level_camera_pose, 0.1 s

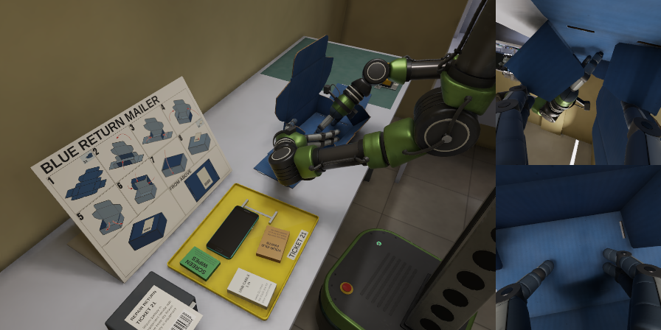R 266 645 930, -29 90 32, 67 -6 74, 72, tips 0 -45 145, 12 44 147, -12 44 146. L 202 577 819, 68 12 72, -73 13 67, 126, tips 0 74 146, 12 -74 147, -12 -73 147. Base. Camera 667, 1 66 75, 100 -1 0
R567661482471590532567494574072t500500500i500500500m500500500 L550644455568512572427513567126t500500500i500500500m500500500 B500500500

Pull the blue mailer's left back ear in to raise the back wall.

R567665482473591532567494574082t500489500m500498501 L550647455569513572427513567126t500498501m500501500
